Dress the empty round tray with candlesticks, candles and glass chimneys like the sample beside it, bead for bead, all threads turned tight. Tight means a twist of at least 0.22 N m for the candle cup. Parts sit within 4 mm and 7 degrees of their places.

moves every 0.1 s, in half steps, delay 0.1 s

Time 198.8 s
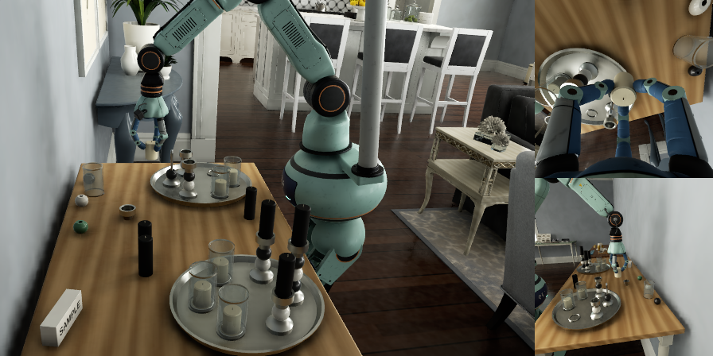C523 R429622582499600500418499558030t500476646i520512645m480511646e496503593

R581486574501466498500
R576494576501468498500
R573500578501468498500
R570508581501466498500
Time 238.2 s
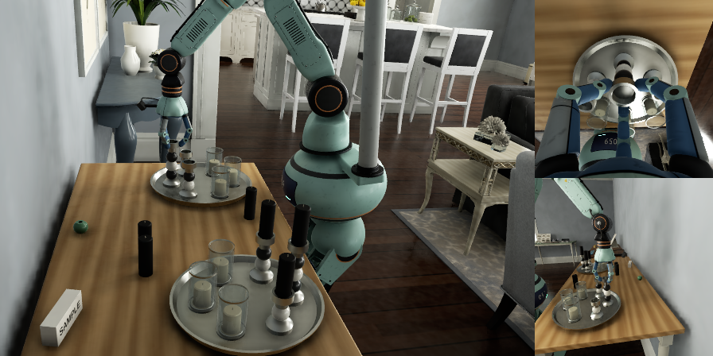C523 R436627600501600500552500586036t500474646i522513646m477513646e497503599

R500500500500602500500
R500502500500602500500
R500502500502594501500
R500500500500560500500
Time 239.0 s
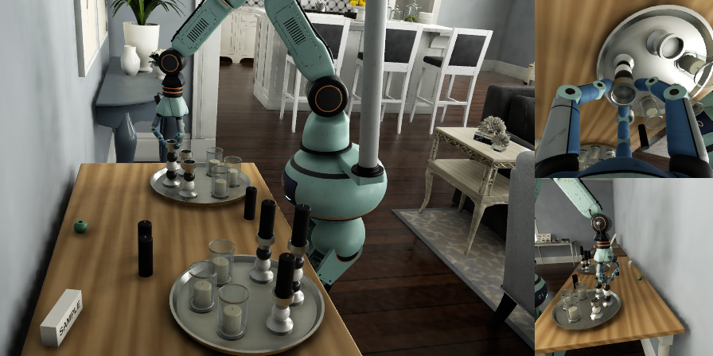C523 R436627600500600499598500518036t500474646i522513646m477513646e497502599

R500502500501462498500t500504498i495497498m505497498
R500502500500434500500t500499500i501500500m499501500
R500502500500408500500t500497500i503501500m498502500
R500502500500396500500t500495500i504502500m496503500
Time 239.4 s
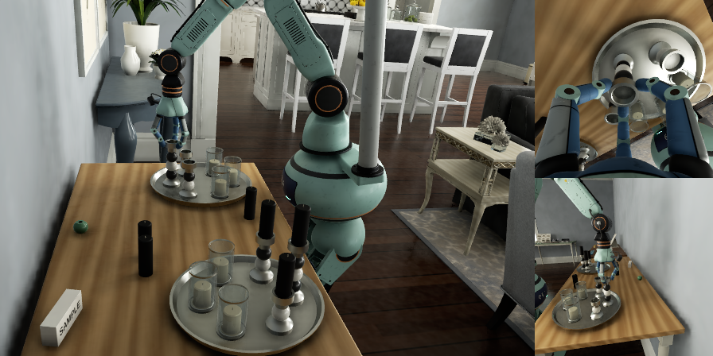C523 R436627600500600500579500561041t500471646i524514646m475513646e497503599

R500500500498396499500t500494500i506503500m496504500
R500500500498396499500m496503500
R500500500500398500500t500498500m498502500
R500500500500396500500i501500500
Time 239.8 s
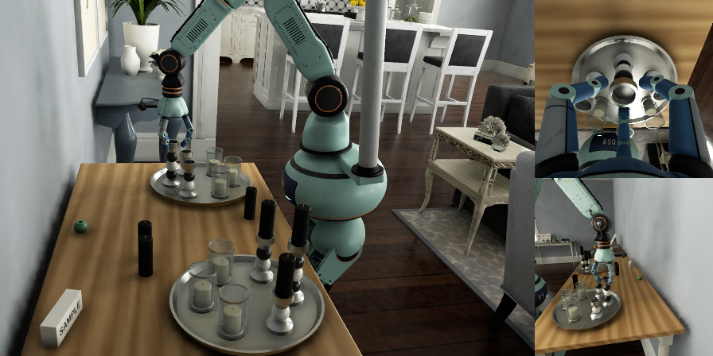C523 R436628600501600500514500599052t500466646i529517646m471517646e497503599

R500500500500396500500
R500500500500398500500
R500500500500396500500
R500500500500398500500
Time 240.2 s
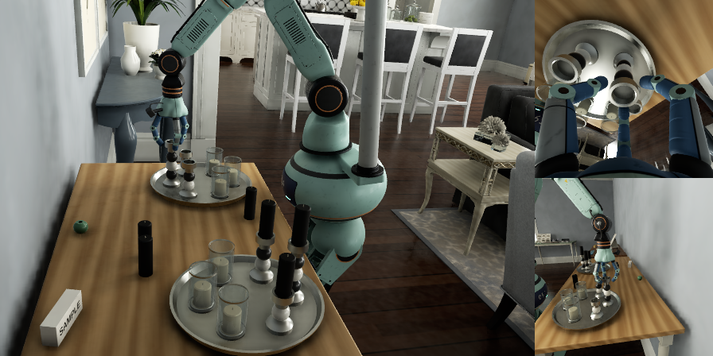C523 R436628600500600501440499580052t500466646i530517646m471517646e497502599

R500500500501396498500
R500500500501396498500
R500500500498396499500
R500500500498394499500
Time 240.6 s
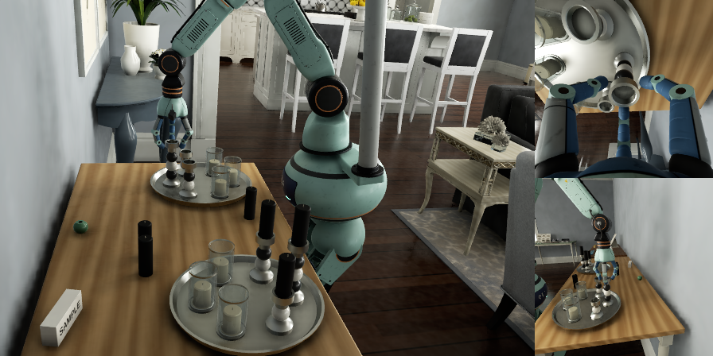C523 R436628600500600501401500514052t500466646i530517646m471517646e497502599

R500500500500396500500
R500500500500398500500
R500500500500396500500
R500500500500396500500
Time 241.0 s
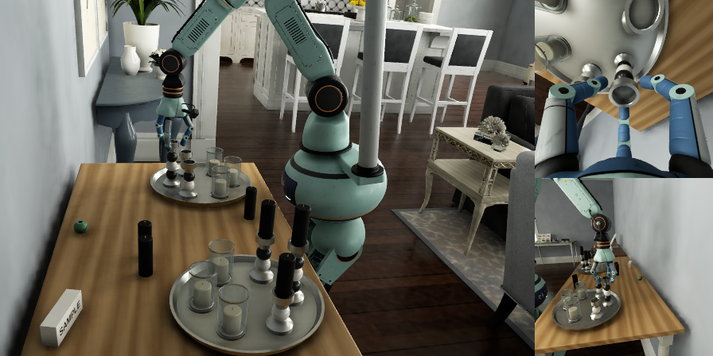C523 R436628600499600500420499440052t500466646i530517646m471517646e497502599

R500500500500398500500
R500500500501396498500
R500500500501396498500
R500500500500396500500
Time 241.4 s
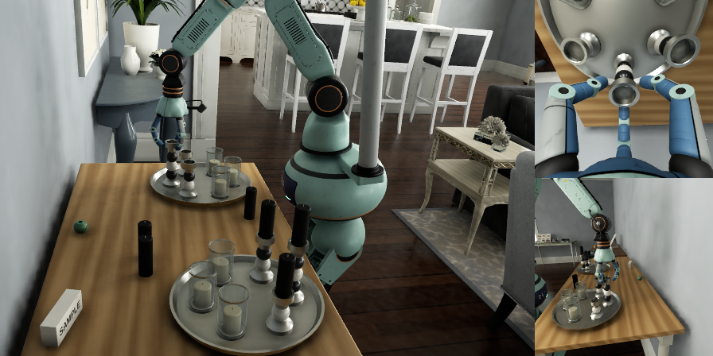C523 R436628600500600500486500401052t500466646i530517646m471517646e497502599

R500500500500396500500
R500500500500396500500
R500500500498396499500
R500500500498396499500
